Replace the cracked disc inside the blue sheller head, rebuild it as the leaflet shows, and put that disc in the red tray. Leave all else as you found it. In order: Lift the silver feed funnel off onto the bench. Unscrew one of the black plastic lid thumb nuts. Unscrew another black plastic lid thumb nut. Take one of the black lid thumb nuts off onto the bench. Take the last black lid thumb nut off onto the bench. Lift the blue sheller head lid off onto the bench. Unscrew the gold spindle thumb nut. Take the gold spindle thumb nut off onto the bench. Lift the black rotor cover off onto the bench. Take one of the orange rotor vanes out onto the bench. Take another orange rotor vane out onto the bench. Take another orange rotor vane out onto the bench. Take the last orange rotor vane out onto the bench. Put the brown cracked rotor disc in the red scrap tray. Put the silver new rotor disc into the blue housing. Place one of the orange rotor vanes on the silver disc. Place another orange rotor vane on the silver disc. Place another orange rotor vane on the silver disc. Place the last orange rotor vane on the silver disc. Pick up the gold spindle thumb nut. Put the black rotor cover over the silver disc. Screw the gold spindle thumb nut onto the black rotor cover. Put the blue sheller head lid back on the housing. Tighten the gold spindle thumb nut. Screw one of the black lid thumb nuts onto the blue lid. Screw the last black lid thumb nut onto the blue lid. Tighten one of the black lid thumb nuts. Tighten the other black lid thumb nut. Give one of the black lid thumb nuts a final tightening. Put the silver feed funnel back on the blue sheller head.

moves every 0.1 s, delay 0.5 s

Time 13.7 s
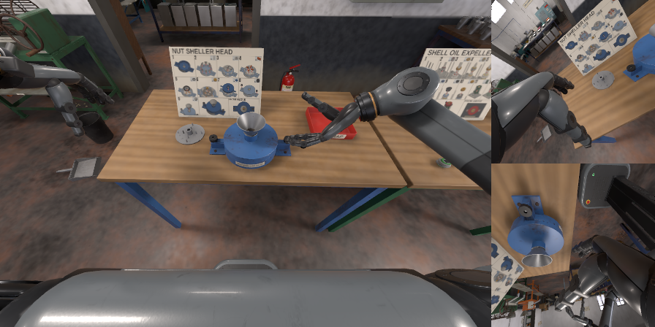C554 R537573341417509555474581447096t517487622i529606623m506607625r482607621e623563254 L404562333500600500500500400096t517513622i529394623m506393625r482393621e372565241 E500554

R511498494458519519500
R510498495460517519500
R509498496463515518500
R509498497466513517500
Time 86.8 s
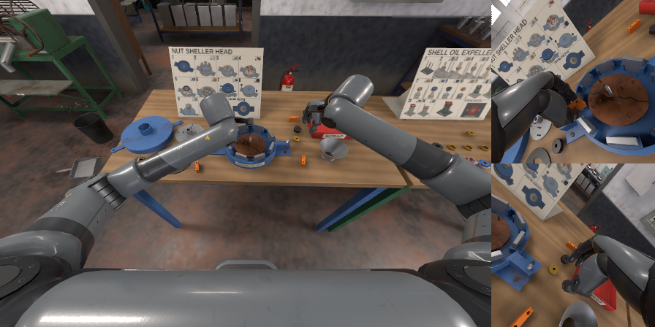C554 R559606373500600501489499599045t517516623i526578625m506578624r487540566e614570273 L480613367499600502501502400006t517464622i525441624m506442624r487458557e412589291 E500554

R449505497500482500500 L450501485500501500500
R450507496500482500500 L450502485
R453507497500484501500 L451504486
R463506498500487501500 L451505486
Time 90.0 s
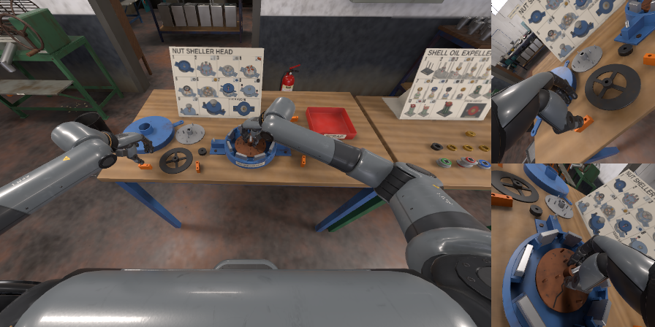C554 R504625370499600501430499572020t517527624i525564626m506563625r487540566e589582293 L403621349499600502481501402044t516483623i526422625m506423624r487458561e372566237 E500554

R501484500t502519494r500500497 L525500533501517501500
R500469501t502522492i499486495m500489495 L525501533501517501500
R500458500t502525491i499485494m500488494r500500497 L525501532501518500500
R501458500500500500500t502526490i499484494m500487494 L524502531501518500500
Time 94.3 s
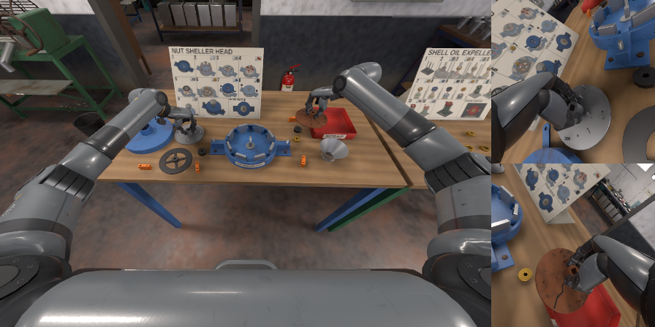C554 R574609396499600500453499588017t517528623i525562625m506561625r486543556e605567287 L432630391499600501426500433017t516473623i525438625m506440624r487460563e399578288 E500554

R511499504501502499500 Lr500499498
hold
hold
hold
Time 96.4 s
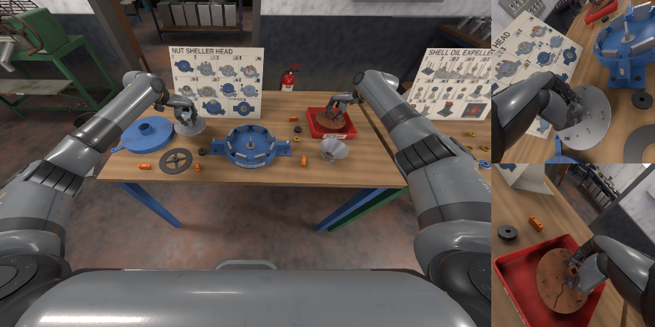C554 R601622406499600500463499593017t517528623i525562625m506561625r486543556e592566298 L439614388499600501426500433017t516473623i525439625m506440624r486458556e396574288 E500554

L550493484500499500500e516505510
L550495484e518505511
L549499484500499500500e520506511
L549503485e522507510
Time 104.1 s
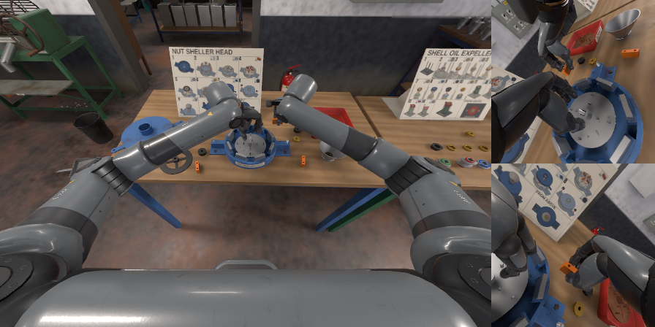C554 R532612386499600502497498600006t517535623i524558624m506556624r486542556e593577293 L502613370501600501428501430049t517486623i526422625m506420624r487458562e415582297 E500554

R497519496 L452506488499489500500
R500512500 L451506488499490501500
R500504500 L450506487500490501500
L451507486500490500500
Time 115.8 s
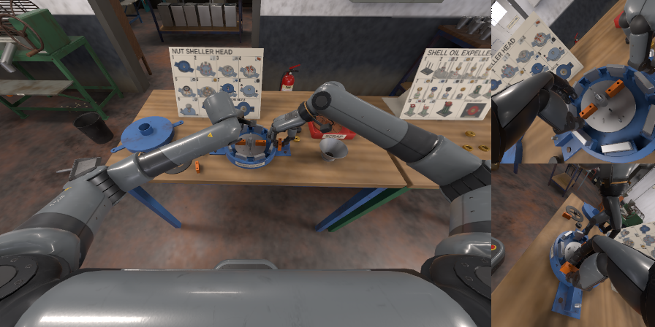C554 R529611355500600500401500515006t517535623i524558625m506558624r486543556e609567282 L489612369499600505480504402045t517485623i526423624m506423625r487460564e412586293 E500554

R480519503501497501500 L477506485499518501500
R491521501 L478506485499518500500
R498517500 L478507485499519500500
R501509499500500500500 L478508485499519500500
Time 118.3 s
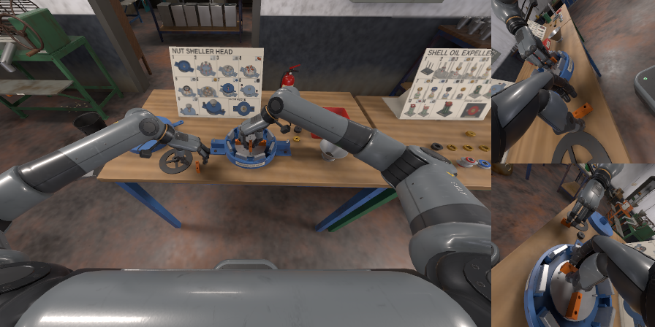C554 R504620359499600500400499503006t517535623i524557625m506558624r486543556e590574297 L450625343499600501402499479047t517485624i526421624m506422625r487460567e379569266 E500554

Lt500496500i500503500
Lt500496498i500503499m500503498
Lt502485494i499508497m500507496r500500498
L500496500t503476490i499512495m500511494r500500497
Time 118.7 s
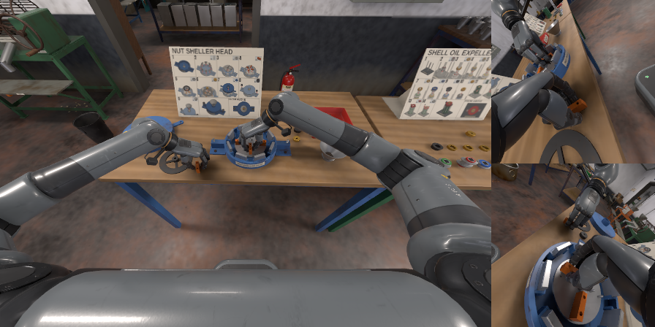C554 R504624359496600499400496500006t517535623i524557625m506558624r486543556e589576297 L450632343499600501403499477018t517471624i525436625m506437625r487460567e380572266 E500554

L501490500t503475490i499512495
L501482500i499513495m500512494r500500497
L500477500t503475490r500500497
L499480500
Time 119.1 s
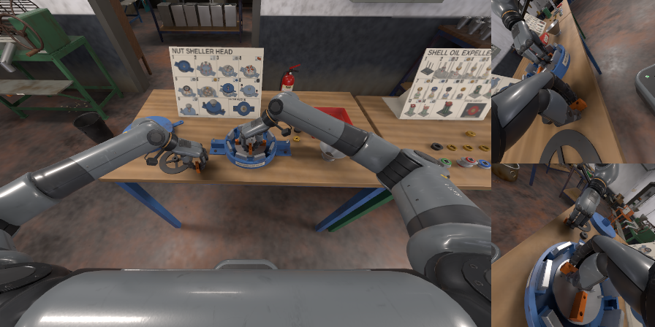C554 R504624359496600499400496500006t517535623i524557625m506557624r486543556e589576297 L450632343499600501403499477009t517467624i525441625m506441625r487460567e380572266 E500554

L500485499r500500497
L500491500t503477490
Lt503478491i499512495m500511495r500499497
hold
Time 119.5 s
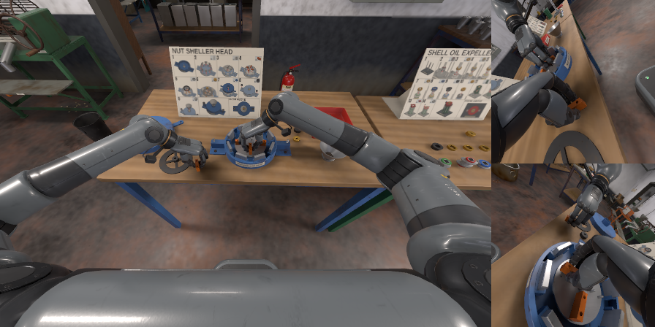C554 R504624359496600499400496500006t517535623i524557625m506557624r486543556e589575297 L451628343499600501403499477006t517465623i525442624m506442624r487460563e379571266 E500554

hold
R500505500t502513495i499492497m500494497 L503497502t503477490i499513495r500499499
R500509500t500501500i500499500m500499500 L507492505500501500500
Rt500499500i500501500m500501500 L514488510500502500500
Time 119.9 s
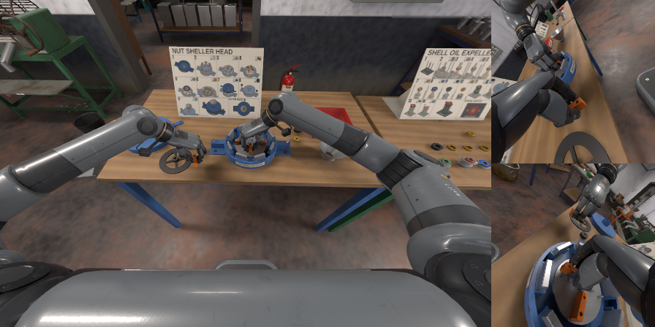C554 R504624359496600499400496500006t517535623i524557625m506557624r486543556e589575297 L450621343499600501403499477006t517464623i525442624m506442624r487460560e378568266 E500554

R501501500t500499500i500502500m500502500 L520485514500503500500
R501493500t500499500i500502500m500502500 L524484517500504500500t503476490m500512494r500499499
R501482500500501500500t500498500i500502500m500503500 L527485519500504500500
R503467501500503500500t500491500i501509500m500509500r500499504e507484503 L530486521500504500500
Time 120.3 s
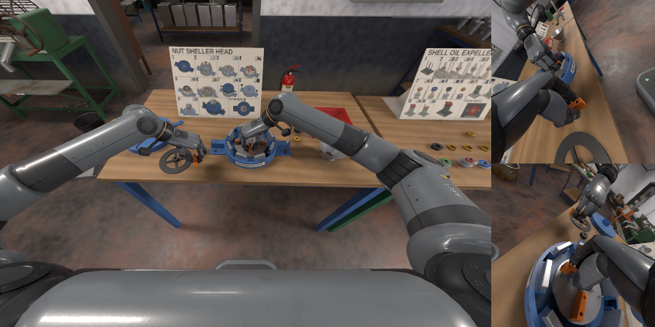C554 R504624360496600499400496500006t517535623i524557625m506558624r486543556e589576297 L451621343499600501403499477006t517464623i525442624m506442624r487459558e379568266 E500554

R508459504500505500500t500487500i501514500m500513500r500499505 L531487522501504500500
R522465510500508499500t500483500i502517500m500517500r500499505 L531489522501504500500
R537477515500511499500t500484500i502516500m500516500r500499505 L532491522500504500500
R546488520500513500500r500499505 L534492524501504500500
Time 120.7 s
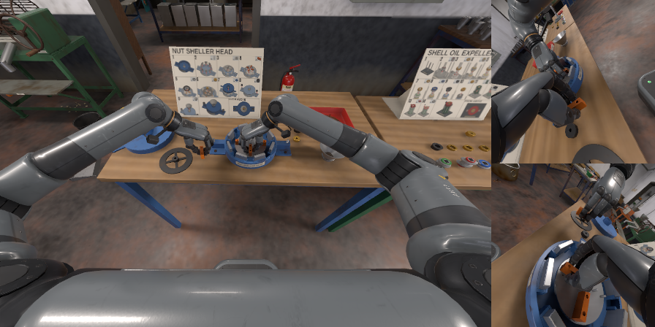C554 R504625359497600499400497500011t517532623i525560625m506560625r486543556e589576297 L459615349499600501402499481006t517464623i525441624m506442624r487458557e384570275 E500554

R549499521500513499500r500499504 L535494524501504500500
R549506521500513499500m500502500 L535496525501504500500
R547511520500513499500r500500501e514496489 L534499525501505500500
R546515519500513499500r500500501 L535504526501505500500
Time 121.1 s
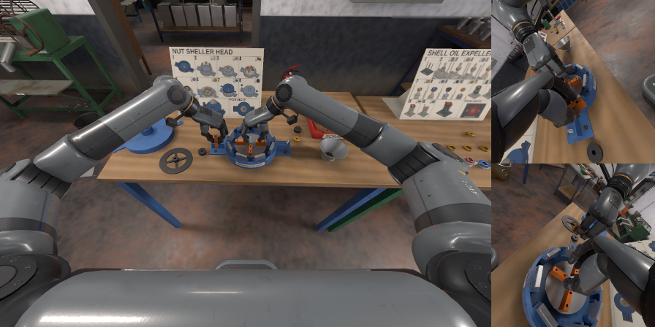C554 R509610362497600499400497507037t517520623i526573625m506573625r487542561e593569297 L472610359499600501401499487006t517464623i525441624m506442624r486457556e395571289 E500554

R546519519500513499500 L534509525501504500500
R543525518500513499500 L527519519501504500500e537495512
R538527516500512499500 L517526513501503500500
R527525511501510499500 L507525507
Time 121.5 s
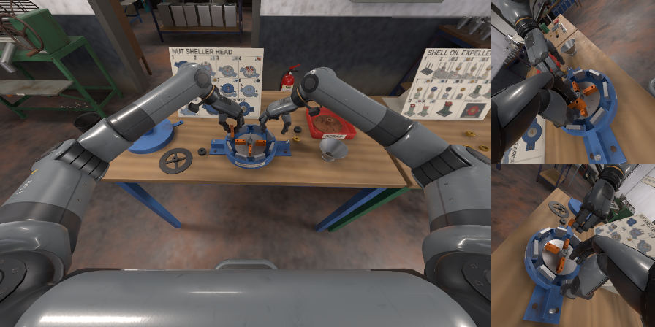C554 R529608370498600500404498527058t517510623i527584625m506584625r487540566e601567291 L487607369499600501400499493006t517464623i525441624m506442624r486457556e410570301 E500554

R515519506501507499500 L501519502
R507510502 L499511500
R502503501
hold
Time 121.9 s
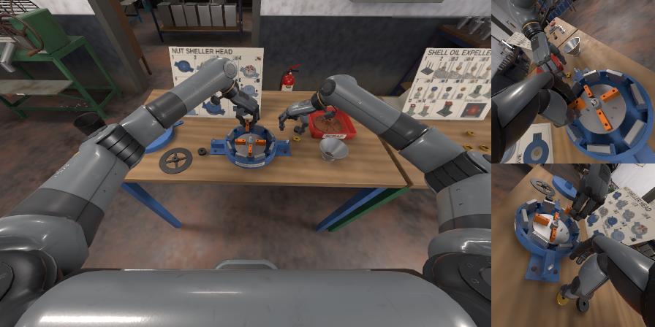C554 R549616378499600500411499545058t517509623i527584625m506584625r487540567e605567287 L501612379499600500400499501006t517464623i525441624m506442624r486457556e428568309 E500554

hold
Lt504477490i499514494
hold
hold
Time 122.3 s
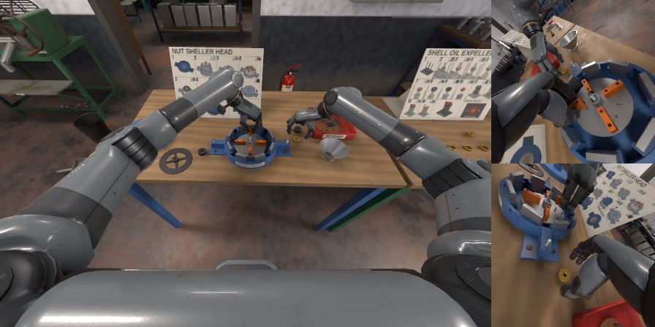C554 R558625382499600500416499555058t517509623i527584625m506584625r487540567e605570286 L503620381499600501400499502006t517464623i525441624m506442624r486457556e433570309 E500554

R499507498t500507500i500495500m500494500 L501505500499503496500
R499513498t500512500i499489500m500489500 L502509502497505494500
R499516499t500512500i499489500m500488500 L502511502498503496500
R500514500t500511500i499488500m500487500 L501509501
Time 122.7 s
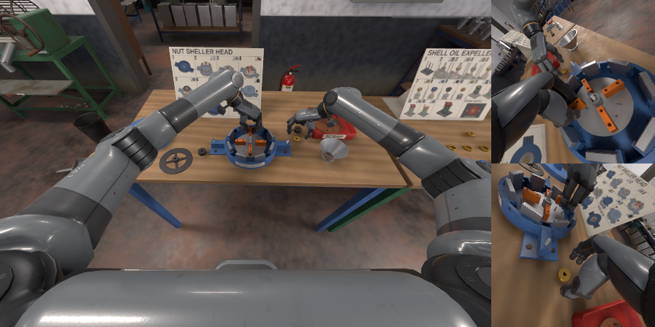C554 R558625382500600501416499554058t517509623i527584625m506584625r487540567e605570286 L503620381499600501400499502006t517464623i525442624m506442624r486457556e433570309 E500554

R500508499t500509500i499487500m500487500 L500506500
R500502499t500509500i499487499m500487499
Rt500503500i500498499m500494499
R500500500t501505499i500496499m500498499 L500500500
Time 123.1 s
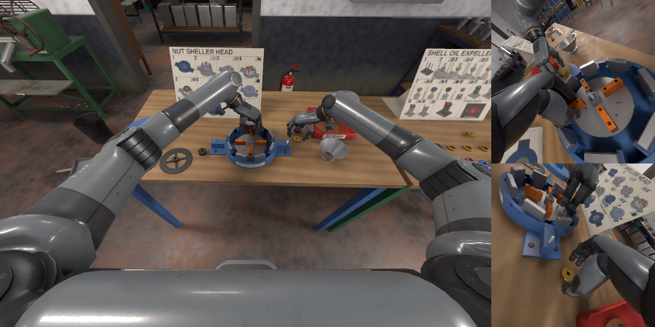C554 R557629382500600501416499555043t517517623i526576625m506576625r487540567e605571286 L504623381504600499400504506006t517464623i525442624m506442624r486457556e436570309 E500554

R500496500t502517495i499491497m500495497r500500497
R500490500t503527491i499485496m500489495
R500482500t503528490i499484495m500488494r500500497
R499477500t503528490i499482494m500486494r500500497
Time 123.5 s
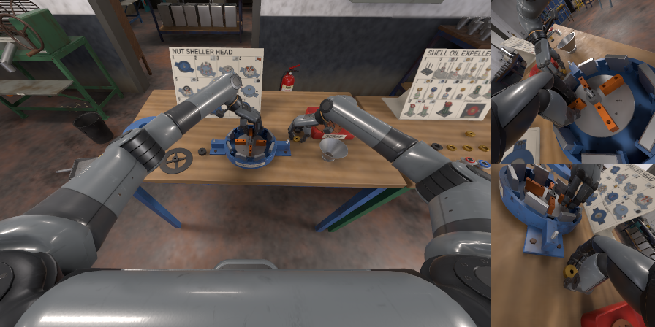C554 R557632382500600501416499554024t516524624i525565625m506563625r487540567e604573286 L504625381505600499400505506006t517464623i525442624m506442624r486457556e437571309 E500554

R500479500r500500497
R500484500r500500497
R500492500r500500497
R500497500
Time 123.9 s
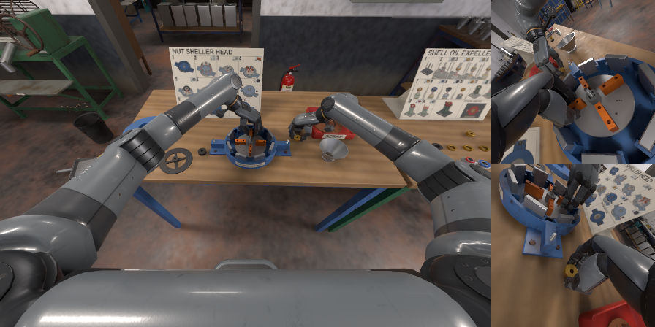C554 R557629381500600501416499555021t516526623i525565625m506563625r487540564e604572285 L504625381504600499400504506006t517464623i525442624m506442624r486457556e437571309 E500554

Rt505528490r500501497
hold
Lt502482493i499511496m500509496
Rr500501499 L500504500t501494498i500504499m500503499
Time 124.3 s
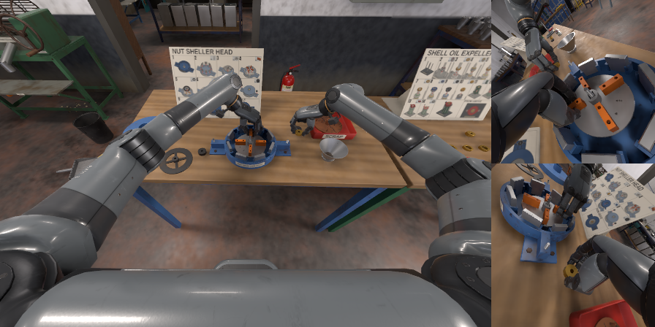C554 R557621381500600501416499554021t516526623i525565625m506562624r487540561e606569285 L504625381504600499400504506006t517464623i525442624m506442624r486457556e437571309 E500554

L500508500t500501500i500499500m500499500
L500507500t500501500i500499500m500499500
L500501500t500501500i500498500m500498500
L499493500t500502500i500498500m500498500
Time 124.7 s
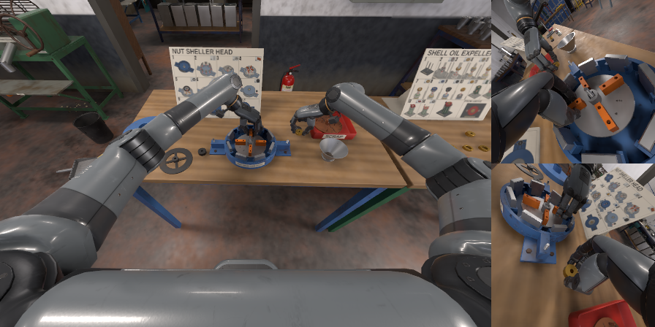C554 R557621381500600501416499554021t516526623i525565625m506562624r487541557e606569285 L504625381504600499400504506006t517464623i525442624m506442624r486457556e437571309 E500554

L499483500t500505500i501494500m500493500r500501502
L499472499500499500500t500512500i501489500m500488500r500501505
R500499500 L496466498500497500500t500516500i501484500m500484500r500503506
L483470493500492500500t500518500i502482500m500483500r500502506e466496495
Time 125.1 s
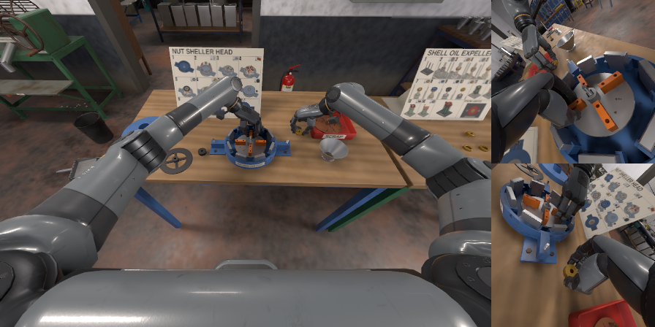C554 R557621381500600501416499554021t517526623i525565625m506562624r487542557e606569285 L504627381504600499400505506010t517467623i525440624m506440625r486457556e438572309 E500554

L469479488500486500500m500488500r500501505e449502486
L459490484499483499500t500508501m500493500r500500504
L455495483499483499500
L455500483500483500500
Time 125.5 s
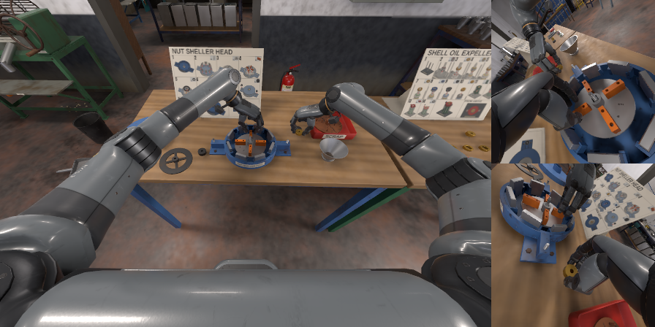C554 R557621381500600501416499554021t517526623i525565625m506562624r487542557e606569285 L504619381504600499400504505027t517475623i525432624m506431625r487458560e435570309 E500554

L457503483500483500500
L457505483500483499500
L456506484500483499500
L455507484499483500500
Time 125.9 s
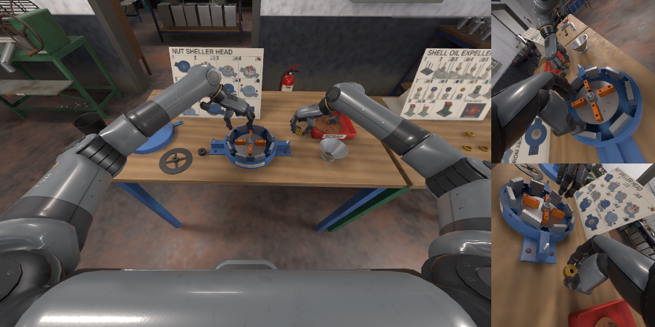C554 R557621382500600501416499554021t517526623i525565625m506562624r487542557e606569285 L490611376505600500401505484057t517490623i527416624m506416625r487460566e416571304 E500554

L456509483499483500500
L456510483500482500500e471489461
L456511484500482500500
L457512484500483500500
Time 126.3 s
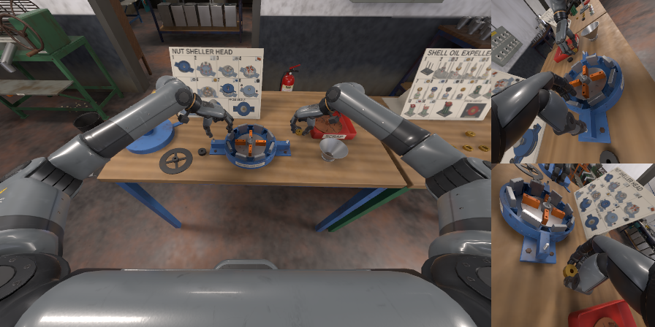C554 R557621382500600501416499554021t517526623i525565625m506562624r487542557e606569286 L470612369505600503409506459059t517491624i527416624m506416625r487460566e396573289 E500554

L457514484500483500500
L458516485500483500500
L461516486500484500500
L469514489500487500500
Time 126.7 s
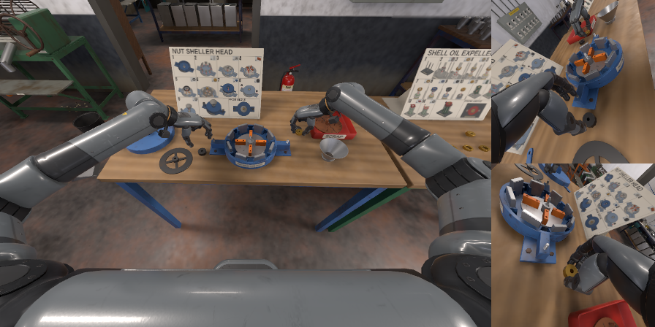C554 R557621382500600501416499554021t517526623i525565625m506562624r487542557e606569286 L450615362505600504423506436059t517491624i527416624m506416625r487460566e382570272 E500554

L480511492500491500500
L490507496500495500500
hold
hold
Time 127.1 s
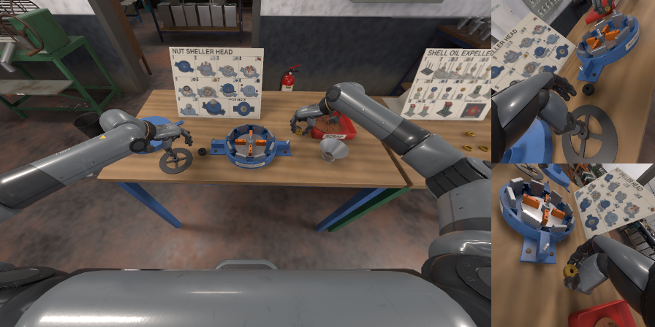C554 R557621382500600501416499554021t517526623i525565625m506562624r487542557e606569286 L432622355504600506442507419059t517491624i527416624m506416625r487460566e374564257 E500554

hold
hold
L500507501500499501500t500495499i499506500m500506500
L500514502500498501500t500490499i499512500m500511500
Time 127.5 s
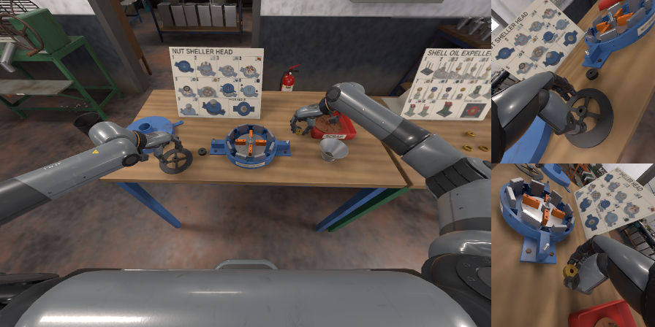C554 R557621382500600501416499554021t517526623i525565625m506562624r487542557e606569286 L424625352504600506452507412059t517491624i527416624m506416625r487460566e372561249 E500554

L501516502t500488500i499512500m500512500
L500515501500499500500t500489500i499512500m500512500
L500509500t500490500i499511500m500512500
Lt500491500i499511500m500512500
Lt500491500i499510500m500511500
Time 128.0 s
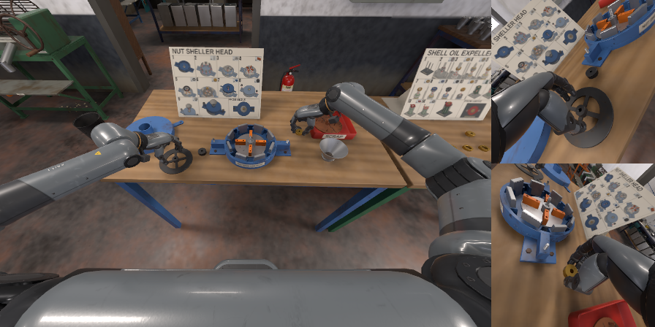C554 R557621382500600501416499554021t517526623i525565625m506562624r487542557e606569286 L424628353503600506453507412053t517488624i527419624m506419625r487460566e372563250 E500554

Lt500503500i500501500m500505500
Lt501496499i500504499m500501500
Lt502484495i499509497m500504497r500500498
L499500499t503473491i499513495m500509495r500500497
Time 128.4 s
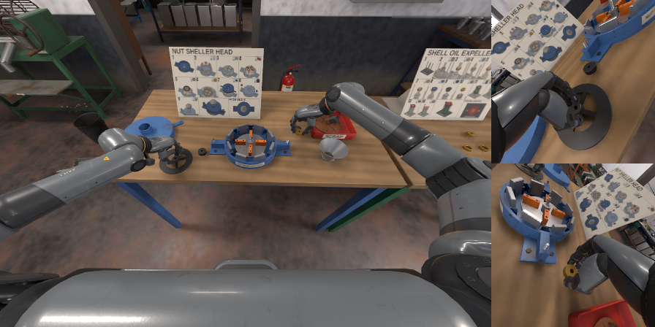C554 R557621382500600501416499554021t517526623i525565625m506562624r487542557e606569286 L424632353503600507454507411024t517475624i525435625m506434625r487460566e373567250 E500554

L499495499t503471490i499515495m500510495
L500485499t503475492r500500497
Rt503528490m500488495r500501500 L501475500t504475491i499517494m500509496r500500497
L501475500t504474491i498519493m500510496
L500478500t504473490i498520493m500511496r500500497
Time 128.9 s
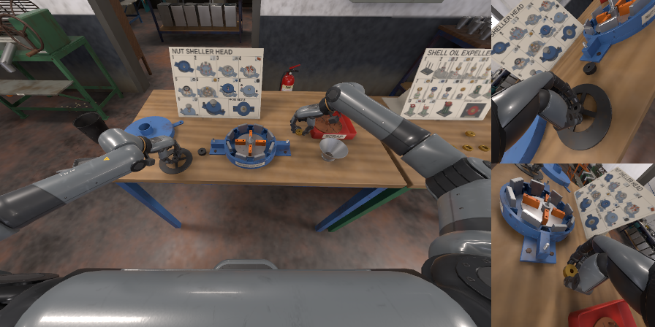C554 R557621382500600501416499554021t517526623i525565625m506562624r487542557e606569286 L424632353502600507454507411017t516473623i525438625m506441624r487460565e373567250 E500554

L500487499
L500494500
Lr500499498
hold
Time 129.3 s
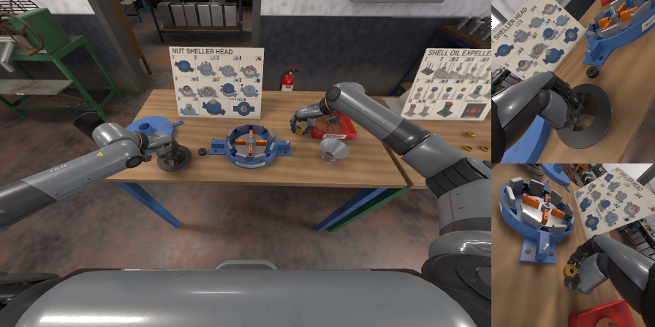C554 R557621381500600501416499554021t516526623i525565625m506562625r486543557e606569285 L425626353503600506454507411014t516470623i525437625m506442623r487460562e373564250 E500554

L502497500
L510492502500501500500r500499499
L521486504500503500500
L535482507500505501500
L546480509500506501500
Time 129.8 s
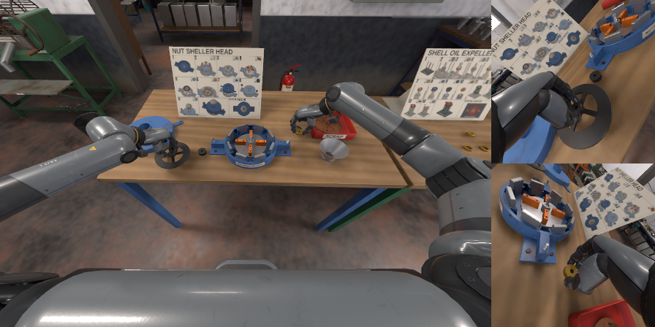C554 R557621381500600501416499554021t516526623i525565625m506563625r486543557e606569285 L425622353502600506454507411014t516471623i525437626m506444624r487460559e372560249 E500554

L551481510500506500500
Rt505528491 L552484511500506500500
L552487510500506500500
L553489510501507500500t505472490i498520492m500508496r500499499
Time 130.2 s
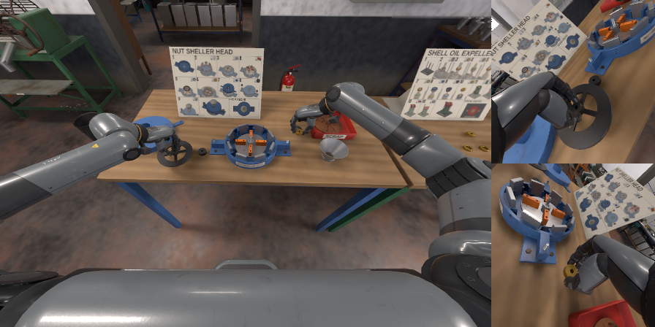C554 R557621382500600501416499554021t516526623i525565625m506563625r486543557e606569285 L429619354503600506452507412014t516471623i525438626m506444624r487458557e373562252 E500554

L554492511501507500500
L554494511500506499500
L554496511500506499500
L554498511501506500500
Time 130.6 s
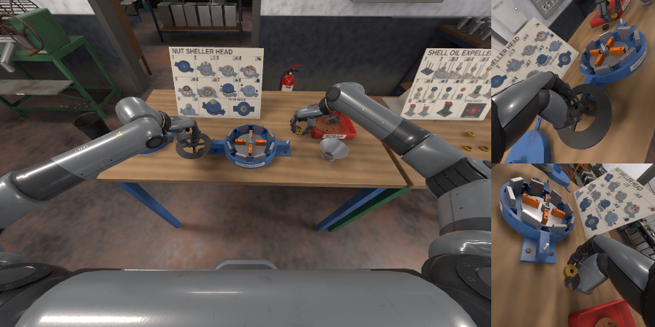C554 R557621381500600501416499554021t516526623i525565625m506563625r486543557e606569285 L450612358502600505445506417014t516471623i525438626m506444624r487458557e379570266 E500554

L552502510501506500500e535503529
L550505509500506499500
L539506508501505499500
L526505505501503500500
